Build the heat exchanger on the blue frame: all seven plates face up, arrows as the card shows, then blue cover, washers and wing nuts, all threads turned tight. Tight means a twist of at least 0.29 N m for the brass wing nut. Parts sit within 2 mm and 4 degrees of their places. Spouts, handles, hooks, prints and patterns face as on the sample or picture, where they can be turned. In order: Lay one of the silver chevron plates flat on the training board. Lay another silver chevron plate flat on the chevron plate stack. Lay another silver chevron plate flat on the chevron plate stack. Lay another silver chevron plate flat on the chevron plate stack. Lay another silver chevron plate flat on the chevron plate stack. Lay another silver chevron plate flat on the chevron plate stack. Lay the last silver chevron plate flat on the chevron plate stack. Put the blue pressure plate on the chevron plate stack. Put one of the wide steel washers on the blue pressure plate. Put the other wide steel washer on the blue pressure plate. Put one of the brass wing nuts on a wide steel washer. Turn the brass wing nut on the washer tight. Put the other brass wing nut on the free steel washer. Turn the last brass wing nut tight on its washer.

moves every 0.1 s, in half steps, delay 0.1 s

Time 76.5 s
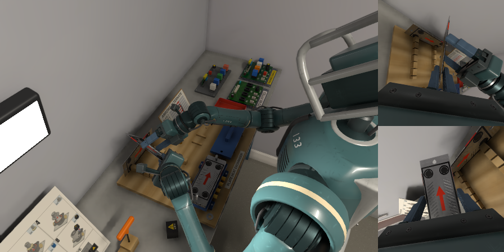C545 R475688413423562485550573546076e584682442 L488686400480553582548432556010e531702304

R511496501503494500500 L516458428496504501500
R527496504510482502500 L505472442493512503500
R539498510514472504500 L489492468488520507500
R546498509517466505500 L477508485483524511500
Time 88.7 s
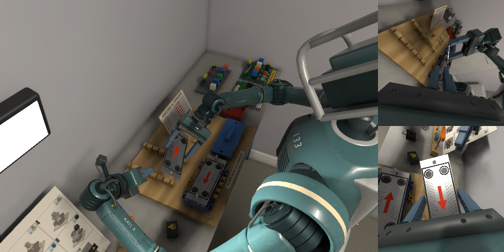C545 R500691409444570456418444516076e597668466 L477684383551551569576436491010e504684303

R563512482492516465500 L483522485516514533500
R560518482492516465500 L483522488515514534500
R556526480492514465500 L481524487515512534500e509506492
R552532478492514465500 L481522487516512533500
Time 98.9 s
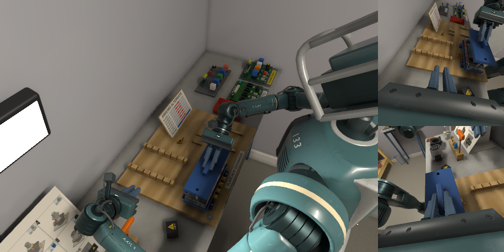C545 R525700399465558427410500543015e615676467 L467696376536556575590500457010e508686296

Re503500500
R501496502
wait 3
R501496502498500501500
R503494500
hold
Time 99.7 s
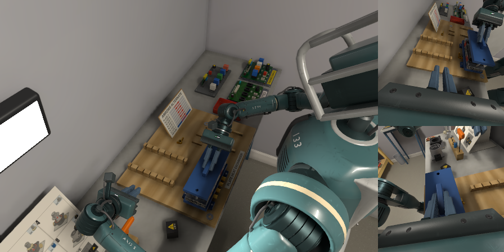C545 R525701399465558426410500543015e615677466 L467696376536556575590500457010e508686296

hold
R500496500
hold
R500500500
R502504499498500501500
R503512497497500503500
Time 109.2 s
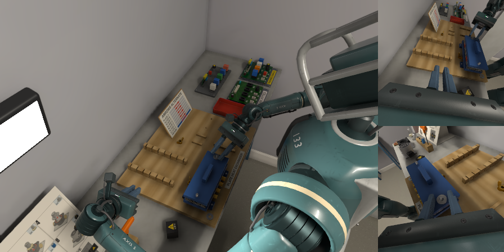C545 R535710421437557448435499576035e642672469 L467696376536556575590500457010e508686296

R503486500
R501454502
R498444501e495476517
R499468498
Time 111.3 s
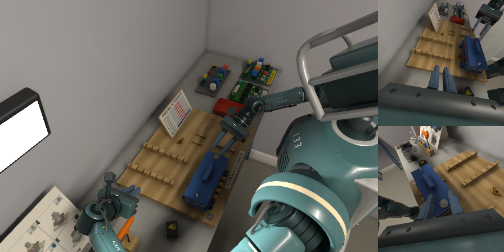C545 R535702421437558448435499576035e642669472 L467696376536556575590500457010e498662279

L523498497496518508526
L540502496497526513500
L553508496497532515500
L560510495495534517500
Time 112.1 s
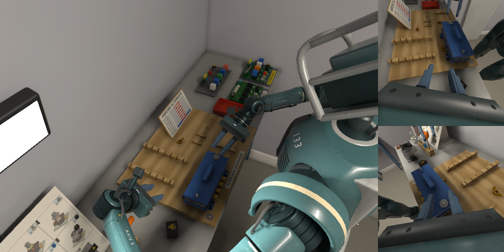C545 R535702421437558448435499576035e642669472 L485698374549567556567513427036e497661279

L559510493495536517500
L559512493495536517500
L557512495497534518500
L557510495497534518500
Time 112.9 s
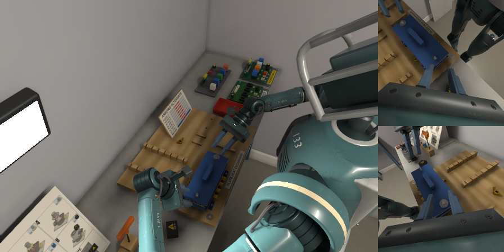C545 R535702421437558448435499576035e642669472 L509702371551582526519519404036e495663284

L556510496495534517500
L555510494497534518500
L552510494497536518500
L546516493495536517500
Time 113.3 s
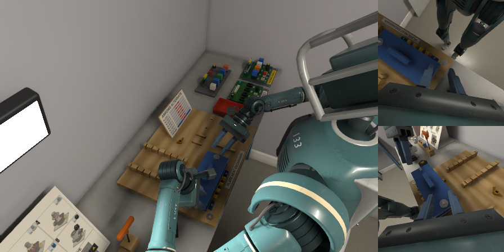C545 R535702421437558448435499576035e642669472 L523705370543590509488516402036e494666290

L537526495495534517500
L520538496495534517500
L507548497495536517500
L499556496495534517500
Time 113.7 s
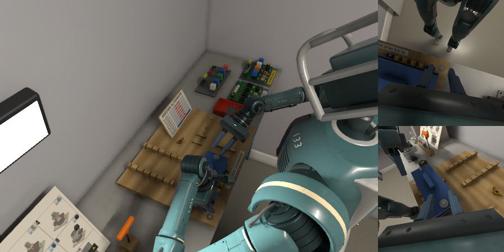C545 R535702421437558448435499576035e642669472 L531710369532595496461510409036e494670299

L496556495495532517500
L496546498499528514500
L497534500499522511500
L497518500
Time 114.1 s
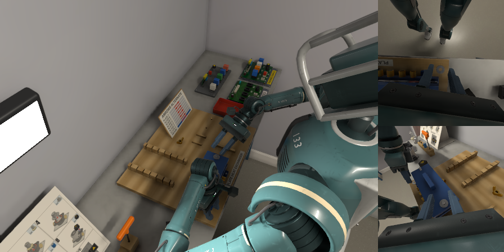C545 R535702421437558448435499576035e642669472 L530722368518598488439502421036e495673304

hold
L500500500500500500500
L500500500
L500502500
L500510497
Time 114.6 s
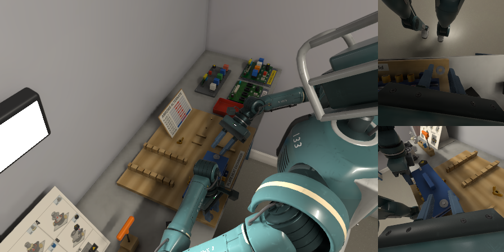C545 R535702421437558448435499576035e642669472 L530724368515598486435499424036e495674305

L502520496
L502520496
L502516499502500499500
L500510500
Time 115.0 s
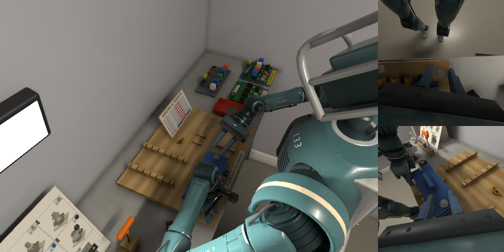C545 R535702421437558448435499576035e642669472 L530727367515598486435500424036e496675304

L500506500
L500504500
L500504500499500498464
hold
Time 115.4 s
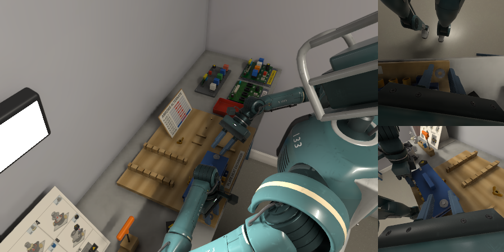C545 R536702421437558448435499576035e642669472 L530729367516598487435500424036e496675304

hold
hold
hold
hold
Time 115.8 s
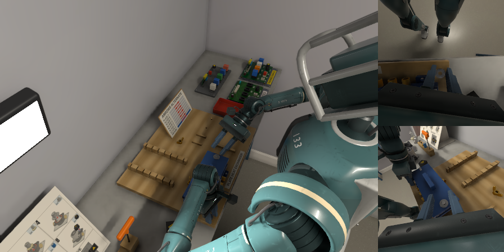C545 R536702421437558448435499576035e642669472 L530729367516598486435500424024e496675304

L503480500
L503456500
L500426500
L500406500e465450518
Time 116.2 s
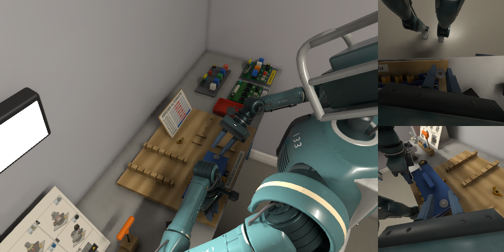C545 R535702421437558448435499576035e642669472 L530722367516598487435500424024e495674304

L498396501e453422525
L498398501498498501500e455412527
L495420504500490500500e471434516
L490448510499482498500
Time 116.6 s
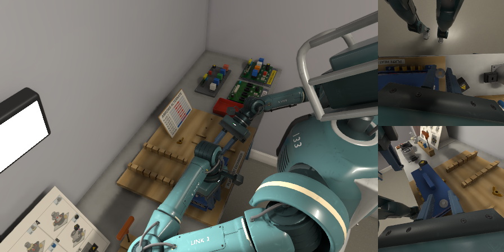C545 R535702421437558448435499576035e642669472 L530701368516598487437500423024e487659309

L482482519499474498500
L477510526500466500500
L476526530500462500500
L474528529500462500500
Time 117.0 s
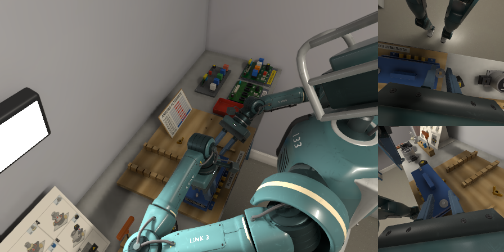C545 R535702421437558448435499576035e642669472 L526698372519598490455500411024e485655310

L474530529500462500500
L476530527500462500500
L480530524500466500500
L484528518501474502500
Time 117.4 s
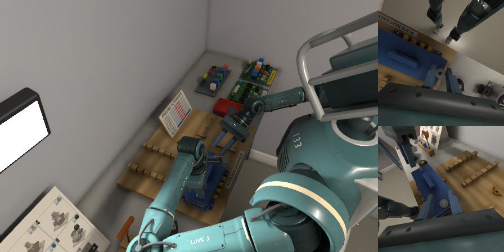C545 R535702421437558448435499576035e642669472 L521705378521598495482499402024e486658310

L492518509501486502500
L498506501500494500500
hold
hold
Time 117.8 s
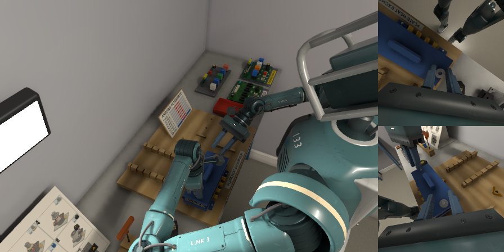C545 R535702421437558448435499576035e642669472 L519708380521598498491499400024e487660309

L500506500501502502500
L497512500503500503500
L499514498503500503500
L500514500
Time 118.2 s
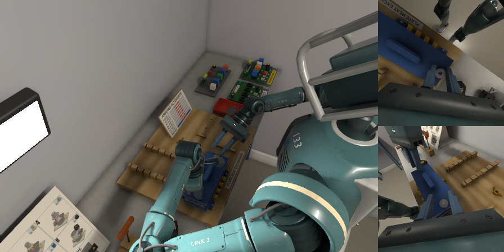C545 R535702421437558448435499576035e642669472 L519709380520598499491500400024e487660309

L500518500
L500520500
L500512500
hold
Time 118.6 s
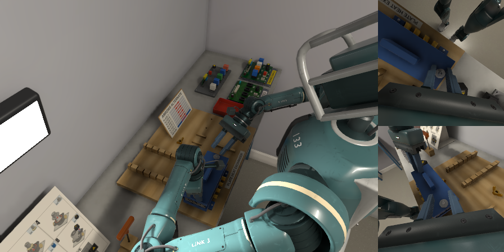C545 R535702421437558448435499576035e642669472 L519713380519598499491501400024e488662308

hold
R484504515508498491494 L500504500500500500510
R466510531518498481500 L500498500
R452514542524496475500 L500470497
R447520548524496473500 L496440498502498499500
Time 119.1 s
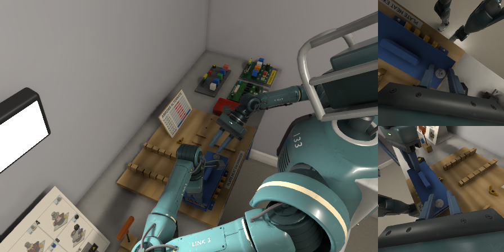C545 R532703424442565451435498576029e636669472 L519713380519598499491500400034e488662308

R443522554526498471500 L486448499507486492500
R443524554529498472500 L473472499510474487500
R443522554529496472500 L462488497512468483500
R443520554527496470500 L456492497512466483500
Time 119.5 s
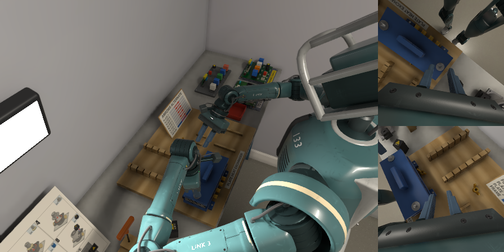C545 R520708435459584464432498573029e616667473 L516703379524597505501505400034e487658304

R442520555526498471500 L456492497512466483500
R443522554527498473500 L456492497513466484500
R451526550527496473500 L456492497513466484500
R458530544527496473500 L453492497512466483500
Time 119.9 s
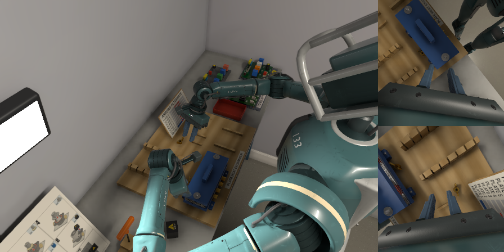C545 R508713447479596481430499571029e593661468 L507701379533592521527512405034e489656293

R474536531524498475500 L453492497512468483500
R486540521520498481500 L453492497513468484500
R496526511512498490500 L455492498513466484500
R500510503 L453492497513466484500
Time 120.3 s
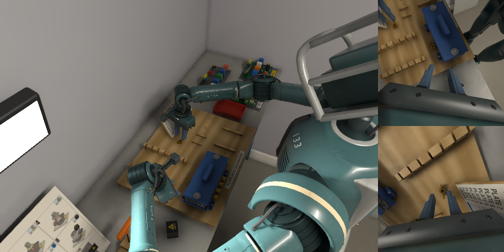C545 R501720454498600498428500569029e577657458 L497699378537585538552515416034e491655284

L453492497513468484500
L452492498512468483500
L452490498512466483500
L452490498513466484500
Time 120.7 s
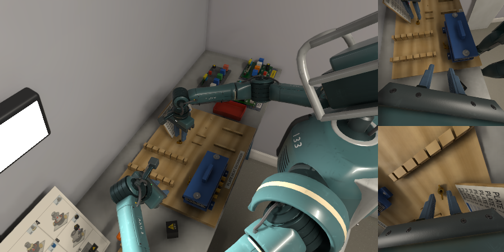C545 R501721455499600500428500569029e576657457 L486698378535576554573514433034e494653278

L451492496511466486500
L452492495512466483500
L451490496512468483500
L452494495513468484500
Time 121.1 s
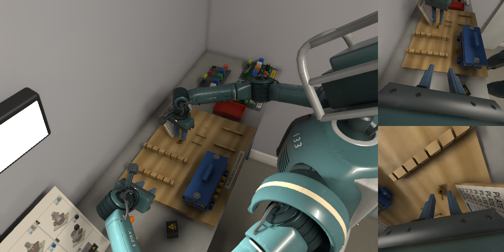C545 R501721455499600500428500569029e576657457 L476695377528567569589509455034e496652274

L456500497513466484500
L465506498511468486500
L480506498507480492500
hold
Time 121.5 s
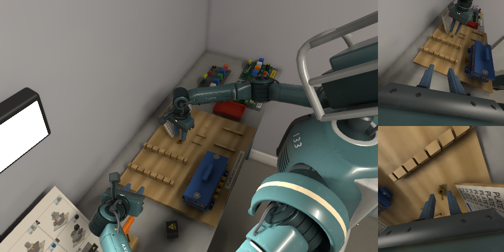C545 R501721455499600500428500569029e576657457 L466695376517557580598501478034e498652271

L500500500500500500500
hold
R500502500
R500518500
R500534500
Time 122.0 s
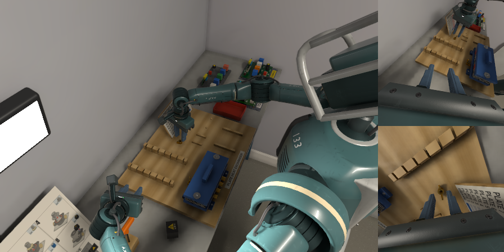C545 R501722455499600500428500569029e576657457 L465696376516556581598500481034e499652270

R500534500
R500524500
R500512500
R499504498
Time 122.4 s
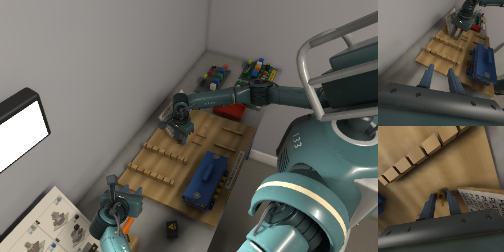C545 R501728455499600500428500569029e576660455 L466696376516556581598500481034e499652270

hold
R500500500502500499471
hold
R500500500500500500500
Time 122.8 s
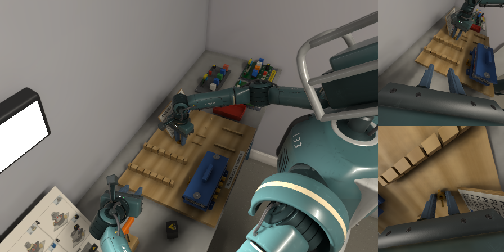C545 R501728455500600500428500569024e575660455 L466696376516556581598500481034e499652270

hold
hold
hold
R511480491
R524460478
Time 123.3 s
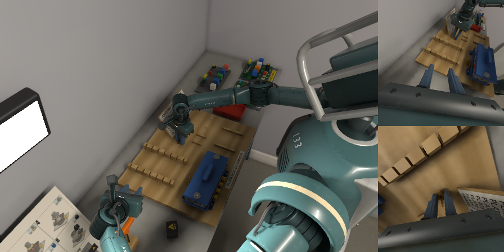C545 R501728455500600500428500569016e575660455 L466696376516556581598500481034e499652270

R543450460
R558450445
R569450436
R574450432
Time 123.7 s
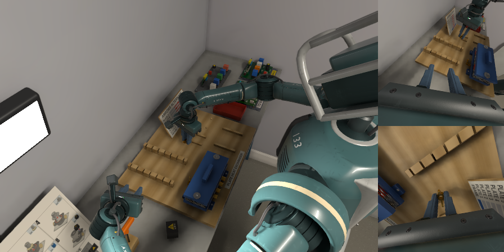C545 R510718447499600501428499569016e584659463 L466696376516556581598500481034e499652270

R575452431
R574454432
R569460436
R563472441
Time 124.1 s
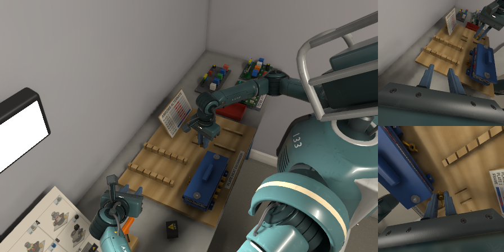C545 R526708432499600500428499569016e592658469 L466696376516556581598500481034e499652270

R547496457
R530518473
R513518487
hold
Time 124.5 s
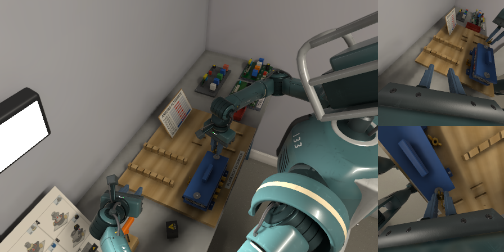C545 R536706423499600500428499569016e595659470 L466696376516556581598500481034e499652270

hold
hold
R500506500
R501514502
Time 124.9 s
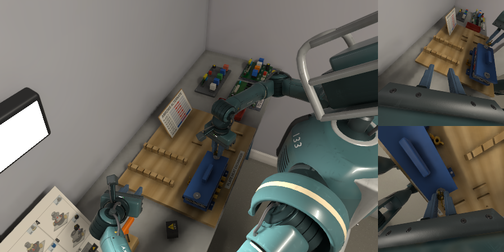C545 R536707422500600500428500569016e595660469 L466696376516556581598500481034e499652270

R503514500
R501510502
R500508500
R500508500
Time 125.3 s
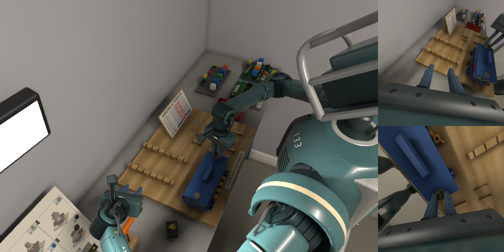C545 R537710422500600500428500569016e595661469 L466696376516556581598500481034e499652270

hold
hold
R500502500500536500500
R500502500500574500500e505524491
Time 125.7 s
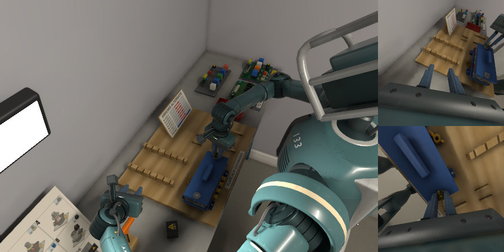C545 R537710422500600500430500571016e595661469 L466696376516556581598500481034e499652270

R500502500501588502500
R500502500501590502500
R500502500500590500500
R500502500500590500500e502504499
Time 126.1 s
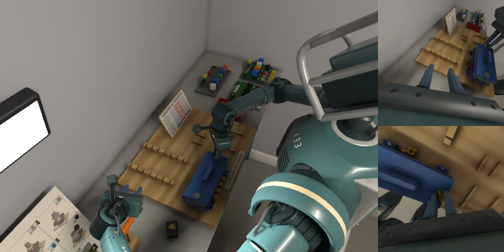C545 R537710422500600500487500599016e596666467 L466696376516556581598500481034e499652270

R500502500501590502500
R500502500500584500510
R500502500500552500506
hold
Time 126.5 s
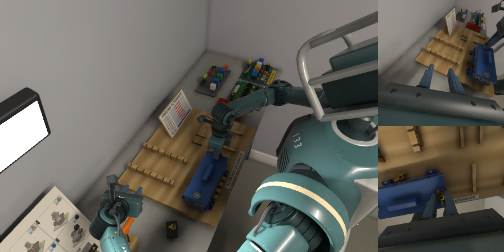C545 R537710422500600500547500588022e597668466 L466696376516556581598500481034e499652270

hold
R500496500
R500478500500500500500e493476511
R497462497500500500478e483456517
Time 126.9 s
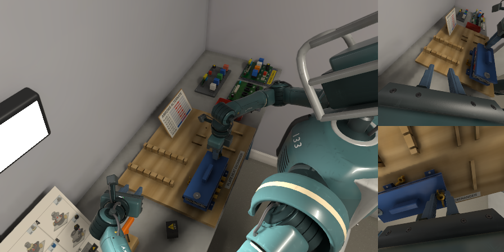C545 R537710422500600500550500587022e597669466 L466696376516556581598500481034e499652270

R485470484e468458505
R473490470e460472492
R480500475e471484490
hold
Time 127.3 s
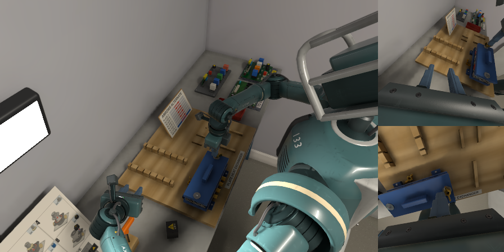C545 R533705418500600500550500587000e591661467 L465696376516556581598500481034e499652270

hold
R501500502
R500502500
R500510500
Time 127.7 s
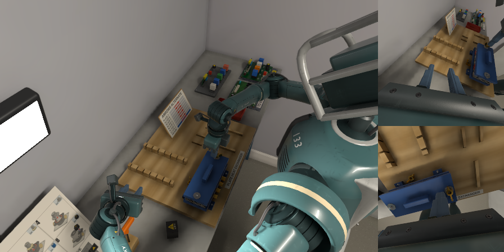C545 R533705418500600500550500587000e590660466 L466696376516556581598500481034e499652270

R500520503500498500500
R493514516500486500500
R487504531500472500500
R493500539500466500500
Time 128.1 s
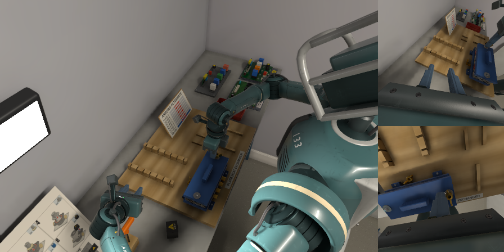C545 R532708420500600500543500590000e590661466 L466696376516556581598500481034e499652270

R507500538500464500500
R522500534500464500500
R532500523500464500500
R538500508502464499500
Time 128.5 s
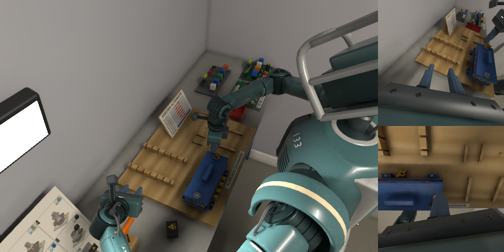C545 R534708427500600499518501598000e595658470 L465696376516556581598500481034e499652270

R539500491502466499500
R532502476500466500500
R522502467500464500500
R508500462500464500500
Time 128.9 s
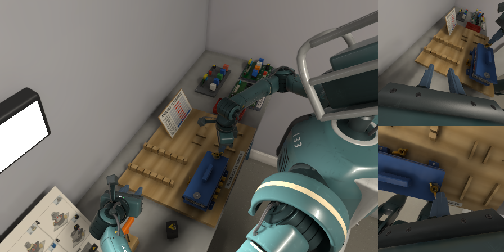C545 R542708425499600500491500600000e600657473 L466696376516556581598500481034e499652270

R493500459499464498500
R478500466499464498500
R467500478500466500500
R461500493500466500500
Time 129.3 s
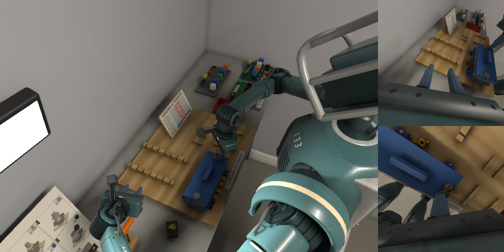C545 R539708417500600500465500594000e594657470 L466696376516556581598500481034e499652270

R459500507500464500500
R466500522498464501500
R478500533498466501500
R492500540500466500500
